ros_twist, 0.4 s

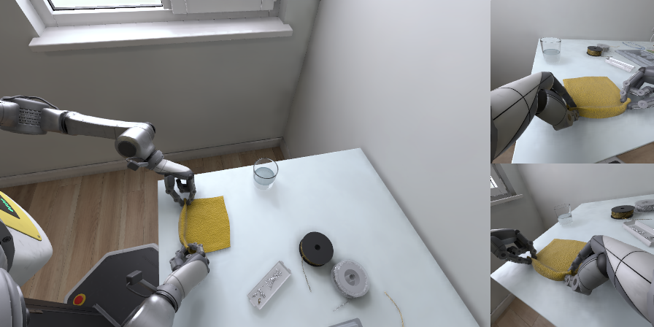R 269 -201 754, 40 60 -69, 82 -57 -2, 0, tips 17 41 132, 18 59 132, 7 47 71, -11 44 63. L 373 -101 755, -43 -44 -79, -73 68 3, 0, tips 18 -43 131, 18 -62 133, 7 -47 72, -10 -44 64. Camera 184 -406 1424, 52 27 -81, 53 -85 5

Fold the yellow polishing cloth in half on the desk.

right_twist: {linear: {x: 0.012, y: -0.009, z: 0.000}, angular: {x: 0.00, y: 0.00, z: 0.00}}
right_gripper: {position: 0.000}
right_thumb: {thumb_x: 0.002, thumb_y: 0.009, thumb_z: 0.000}
right_index: {index_x: 0.003, index_y: -0.009, index_z: -0.002}
right_middle: {middle_x: 0.000, middle_y: 0.003, middle_z: -0.007}
right_ring: {ring_x: 0.000, ring_y: 0.006, ring_z: -0.004}
left_twist: {linear: {x: 0.008, y: -0.010, z: -0.001}, angular: {x: 0.00, y: 0.00, z: 0.00}}
left_gripper: {position: 0.000}
left_thumb: {thumb_x: 0.002, thumb_y: -0.007, thumb_z: -0.003}
left_index: {index_x: -0.001, index_y: 0.005, index_z: -0.003}
left_middle: {middle_x: 0.000, middle_y: -0.003, middle_z: -0.007}
left_ring: {ring_x: -0.003, ring_y: -0.002, ring_z: -0.005}
